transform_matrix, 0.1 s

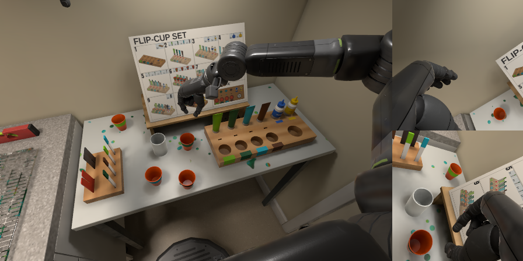R 483 -133 197, 0 2 -100, 63 78 2, 8, tips 15 30 125, 16 63 125, 6 43 75, -10 40 66, -21 40 60. L 583 92 513, 0 0 -100, -100 0 0, 96, tips 15 12 123, 21 -106 124, 4 -106 125, -13 -107 122, -28 -104 102. Base. Head -17 50. Camera 71 -24 617, 61 -19 -77, -29 -96 0
right matrix: -0.780 0.626 0.004 0.483 0.626 0.779 0.018 -0.133 0.008 0.016 -1.000 0.197; gripper: 0.008; thumb: 0.015 0.030 0.125; index: 0.016 0.063 0.125; middle: 0.006 0.043 0.075; ring: -0.010 0.040 0.066; little: -0.021 0.040 0.060
left matrix: 0.001 -1.000 -0.001 0.583 -1.000 -0.001 0.001 0.092 -0.001 0.001 -1.000 0.513; gripper: 0.096; thumb: 0.015 0.012 0.123; index: 0.021 -0.106 0.124; middle: 0.004 -0.106 0.125; ring: -0.013 -0.107 0.122; little: -0.028 -0.104 0.102
base: 0.000 0.000 0.000
head: -0.298 0.872

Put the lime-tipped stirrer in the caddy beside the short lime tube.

right matrix: -0.841 0.541 0.006 0.480 0.541 0.840 0.036 -0.074 0.015 0.033 -0.999 0.193; index: 0.016 0.064 0.125; middle: 0.006 0.043 0.074
left matrix: 0.001 -1.000 0.000 0.583 -1.000 -0.001 0.001 0.092 -0.001 0.000 -1.000 0.513
head: -0.297 0.870
